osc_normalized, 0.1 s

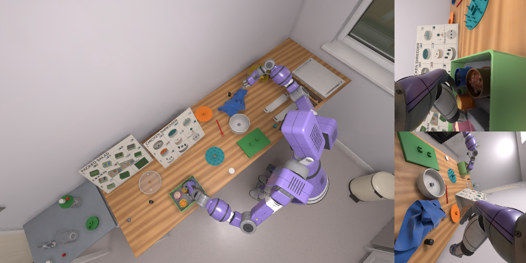R 599 -387 232, 59 -1 -81, 1 100 0, 35, tips 15 12 124, 15 81 125, 6 44 74, -10 40 66. L 541 506 89, 47 49 -73, -67 74 6, 26, tips 15 -18 124, 15 -74 126, 7 -45 63, -11 -43 57. Base. Camera 283 511 1471, 29 -27 -92, -81 -57 -9

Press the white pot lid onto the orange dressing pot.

[0.000, 0.000, 0.000, 0.000, 0.000, 0.000, 0.26, 0.000, 0.000, 0.000, 0.000, 0.000, 0.000, 0.000, 0.000, 0.000, 0.000, 0.000, 0.000, 0.000, 0.000, 0.000, 0.000, 0.000, 0.000, 0.33, 0.000, 0.000, 0.000, 0.000, 0.000, 0.000, -0.006, -0.004, 0.011, 0.000, 0.000, 0.000, 0.000, 0.000, 0.000]
